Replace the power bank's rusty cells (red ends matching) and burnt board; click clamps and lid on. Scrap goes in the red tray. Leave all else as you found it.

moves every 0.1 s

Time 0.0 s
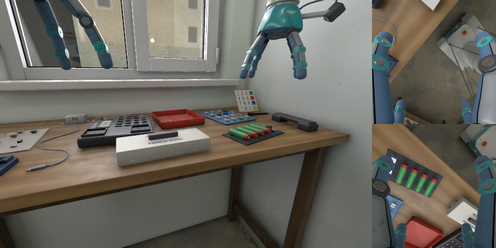C517 R548499346500600499403500474126t500427623i572500623m500572623r428500623e607458306 L457496301500600499597500525126t500573623i573500623m500427623r427500623e393460271 E485517

R500498499 L500499499
E502510
E508536
E515569
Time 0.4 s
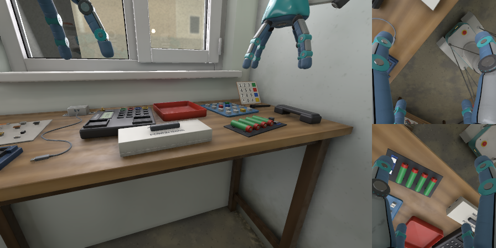C520 R549498345500600499403500475126t500427623i572500623m500572623r428500623e608457305 L457495301500600499597500524126t500573623i573500623m500427623r427500623e394459272 E486521

E521598
E524612
E523606
E518580
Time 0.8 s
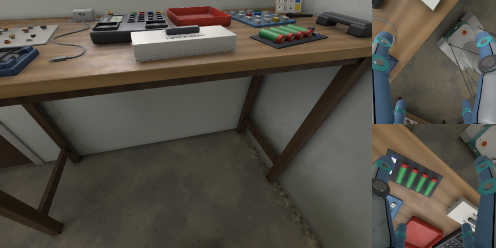C544 R562488341500600499401500483126t500427623i572500623m500572623r428500623e617447295 L467485305500600499599500515126t500573623i573500623m500427623r427500623e401449281 E492547

hold
hold
hold
hold
hold
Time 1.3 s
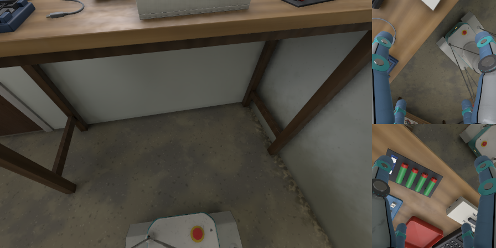C553 R564487341500600499401500487126t500427623i572500623m500572623r428500623e618445293 L468484309500600499599500511126t500573623i573500623m500427623r427500623e401447287 E493553

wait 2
R500498499 L500497499
R500494499e500501501 L500493499e501496500
R500487499e500499501 L500487499e501490499
R500481499e499494501 L501482499e501484498
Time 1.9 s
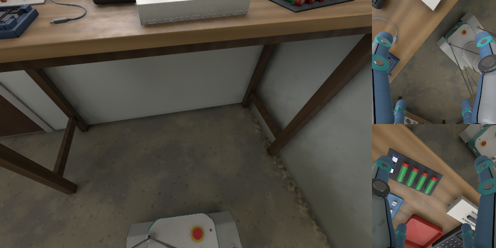C554 R562487338500600499401500487126t500427623i572500623m500572623r428500623e616449291 L466484306500600499599500512126t500573623i573500623m500427623r427500623e399449285 E493553

R500477498e498490501 L501478498e501481498
R500473499e498486501 L500473499e501477497
R500472499e498484500 L500472499501500500500e501476497
R500478499e498486500 L500477499e501480498
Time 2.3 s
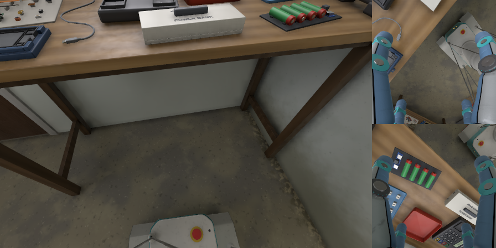C553 R562477340500600499401500487126t500427623i572500623m500572623r428500623e615444293 L466474308500600500599500512126t500573623i573500623m500427623r427500623e400440285 E493553

R500480499e499486500 L500479499e501482498
R500480499e499486500 L500480499e501482498
R500482499e499487500 L500482499e501483499
R500481499e499485500 L500481499e501482499
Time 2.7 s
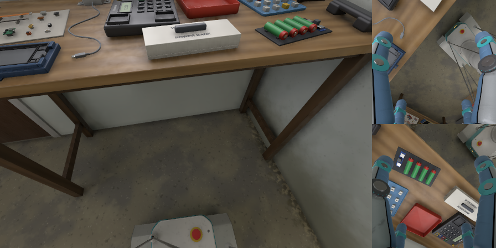C554 R566484336500600499401500488126t500427623i572500623m500572623r428500623e617452289 L469481305500600500599500511126t500573623i573500623m500427623r427500623e403446282 E493553

R500477500e499482500 L500477499e501478498
R500477499e499483500 L500478498e501479498
R500480499e499486500 L500480499e501482499
R500480499e499485500 L500480499e501481499
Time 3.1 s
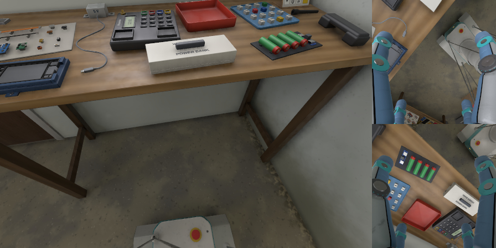C554 R564483343500600499401500488126t500427623i572500623m500572623r428500623e614453296 L467480312500600500599500511126t500573623i573500623m500427623r427500623e401447288 E493553

R500480499e499484500 L500479499e501480499
R500478499e499484500 L500478499e501480499
R500479499e499484500 L500479499e501481499
R500482499e499486500 L500482499e500483499
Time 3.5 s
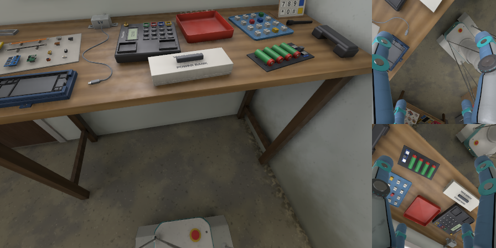C554 R564484343500600499401500486126t500427623i572500623m500572623r428500623e615455297 L468480310500600500599500513126t500573623i573500623m500427623r427500623e403447285 E493553

R500483499e499488501 L500483499e500484500
R500480499e499487501 L500481499e500482500
R500482499e499486500 L500482499e500481500
R500487499e499490500 L500486499e500485500
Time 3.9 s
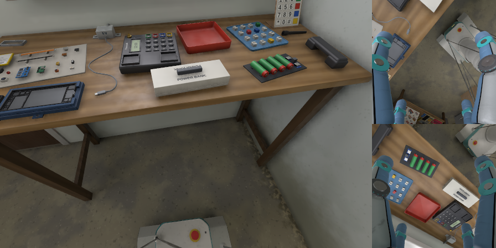C553 R567486341500600500401500488126t500427623i572500623m500572623r428500623e616458294 L471482310500600500599500510126t500573623i573500623m500427623r427500623e405448286 E493553

R500493499e499499501 L500493499499500500500
hold
L500498499500500500500
hold
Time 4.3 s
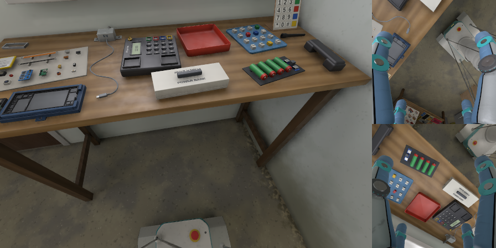C553 R564487342500600499401500488126t500427623i572500623m500572623r428500623e613459295 L467483311500600499599500511126t500573623i573500623m500427623r427500623e401448286 E493553

hold
L500498499
B502500504
B508500515
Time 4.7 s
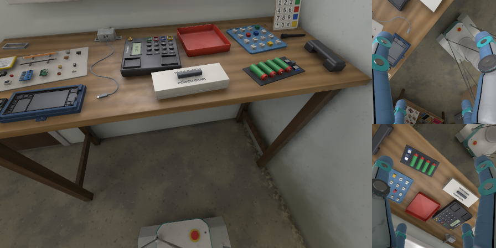C553 R564486342500600500401500488126t500427623i572500623m500572623r428500623e612459296 L467483311500600499599500511126t500573623i573500623m500427623r427500623e401448287 E493553

B516501532
R498499501 B523502548
L498500502 B529503558
R498499502 B534504563
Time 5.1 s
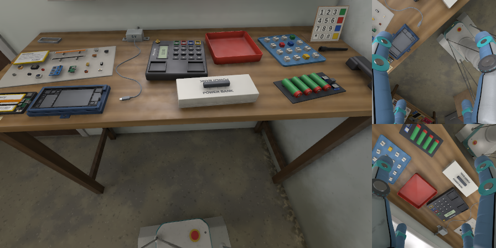C554 R560488347500600500401500485126t500427623i572500623m500572623r428500623e613461297 L465484313500600499599500514126t500573623i573500623m500427623r427500623e402449288 E493553

B537506562
L499499500 B537508557
B536510548
R500499499 B532512539
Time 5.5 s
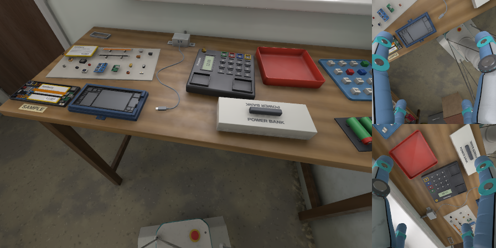C553 R561489348500600499401500487126t500427623i572500623m500572623r428500623e611462297 L464486316500600499599500511126t500573623i573500623m500427623r427500623e400450291 E493553

L501498499 B527514528
B521516515
R502497496 L502498497 B514517500
R502497496 L501498497 B508519484
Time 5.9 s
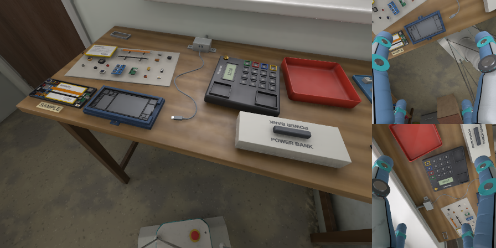C554 R563491346500600499401500487126t500427623i572500623m500572623r428500623e612464300 L467488314501600499599500511126t500573623i573500623m500427623r427500623e401452288 E493553

L502497496 B507518480
B510517477
R498499501 B514517462
R500500501 L500500502 B518516442
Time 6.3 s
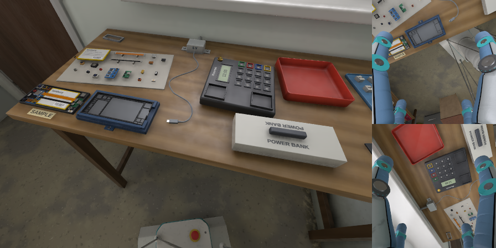C553 R565486342500600499401500489126t500427623i572500623m500572623r428500623e613459295 L468483311500600499600500510126t500573623i573500623m500427623r427500623e402448285 E493553

R503499498 B521515425
R503498497 L503498498 B523512413
B526510405
R501500501500501500500 B529507398
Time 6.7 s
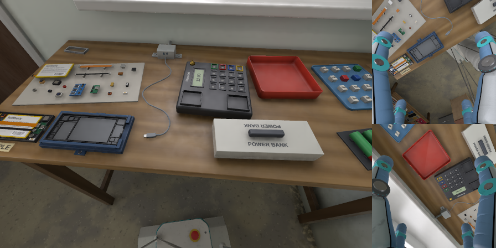C553 R563488344500600500401500486126t500427623i572500623m500572623r428500623e613461299 L467484312500600499599500513126t500573623i573500623m500427623r427500623e402449287 E493553

L501499501 B530505393
L502499500500501500500 B530502394
R501498499 B530499405
B528496416
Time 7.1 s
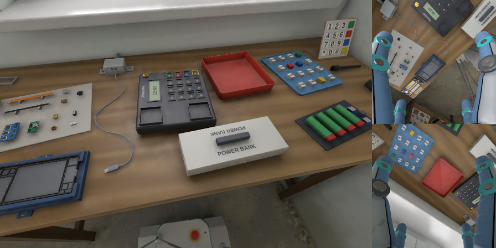C554 R569491341500600500400500492126t500427623i572500623m500572623r428500623e614464295 L472487313500600499600500507126t500573623i573500623m500427623r427500623e403452286 E493553

B525493428
R500498499 L500498499 B523490444
R500499500 L500498499 B520488466
R497499501500499500500 L498499500500499500500 B515486484
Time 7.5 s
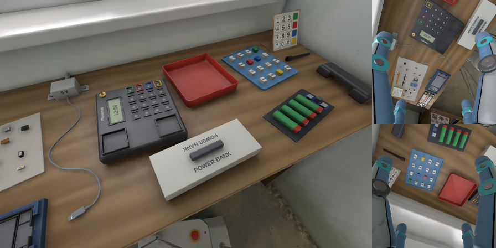C553 R565487342500600500401500489126t500427623i572500623m500572623r428500623e613460296 L468483311500600499600500510126t500573623i573500623m500427623r427500623e402448285 E493553

B510484494
R498497497 L499498496 B506483501
hold
hold
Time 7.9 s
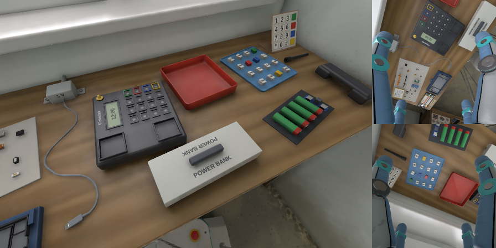C554 R564485344500600500401500488126t500427623i572500623m500572623r428500623e613458297 L468482313500600499599500511126t500573623i573500623m500427623r427500623e402447288 E493553

hold
hold
R501499499
hold
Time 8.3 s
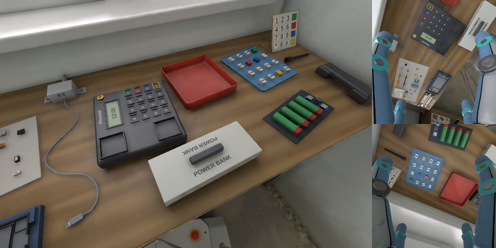C554 R564486344500600500401500488126t500427623i572500623m500572623r428500623e613458298 L468482313500600499599500511126t500573623i573500623m500427623r427500623e402447288 E493553

hold
L500498498
hold
hold
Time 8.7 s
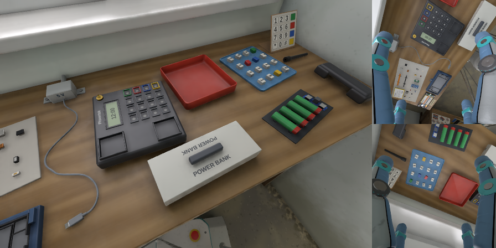C553 R564485344500600500401500488126t500427623i572500623m500572623r428500623e613458298 L468482313500600499599500511126t500573623i573500623m500427623r427500623e402447289 E493553

R498503497500498500500 L501502498500497500500 B500500500
R495507493500496501500e504499497 L503507495500492500500e497496498
R493512486500494501500e507495495 L505512489501486499500e496494497
R488518485500490501500e507495495 L504516489501481499500e494498497
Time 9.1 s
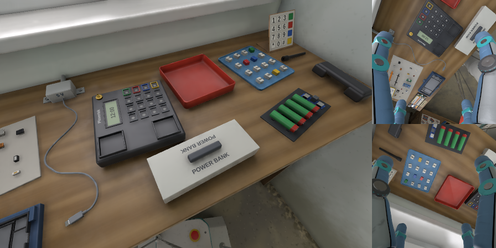C553 R561491339499600500402499480126t500427623i572500623m500572623r428500623e614459295 L469487308501600500596499526126t500573623i573500623m500427623r427500623e401446285 E493553

R483527483499487502500e505504497 L504524489500475498500
R482530479499486502500 L507527486500471498500
R482531475499486503500 L508528483501470498500
R482531474500485503500 L509528482501469498500
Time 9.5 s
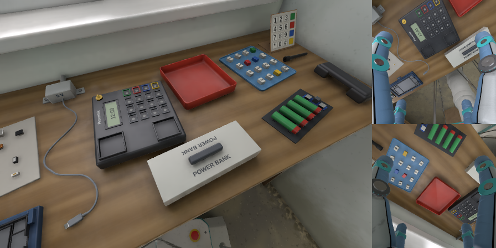C554 R554503331496600498408495461126t500427623i572500623m500572623r428500623e617462295 L472498304503600501578497563126t500573623i573500623m500427623r427500623e399449288 E493553

R483531475500485503500 L509528484500469497500
R483532476500485502500 L509529485500469497500e502521503
R483532476500486502500 L509529484499470497500e501524503
R482532475500486503500e498513500 L508529483499469497500e503523502
